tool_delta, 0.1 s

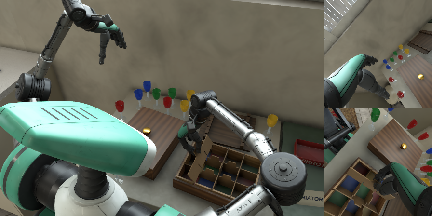R 93 773 637, 39 89 -22, -83 45 34, 0, tips 15 38 124, 23 53 125, 7 52 125, -10 43 56, -22 42 51. L -187 485 840, 0 100 1, -52 0 -85, 96, tips 15 12 123, 21 -106 124, 4 -106 125, -13 -107 122, -28 -104 102. Base. Camera 880, -2 66 75, 100 4 0

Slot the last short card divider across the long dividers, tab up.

R500502502497500500501t500508498i500497499m499496498r500500500l500500500 L500500500 B500500500
